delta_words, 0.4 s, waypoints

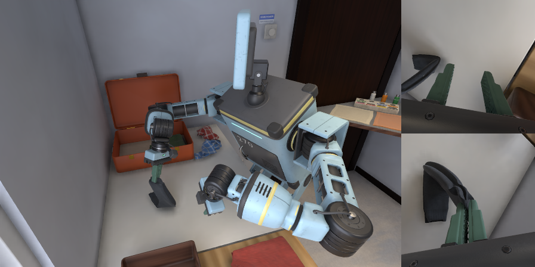R -199 600 687, -20 93 -31, -50 -37 -78, 4. L -6 617 562, -22 89 40, 26 45 -85, 40. Base. Camera 773, -2 50 86, 100 3 0

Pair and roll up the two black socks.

R right 1 up 1 near 1 tipaway 0 close 4 L left 53 down 8 away 63 tipaway 29 ccw 26 tipright 3 B500500500
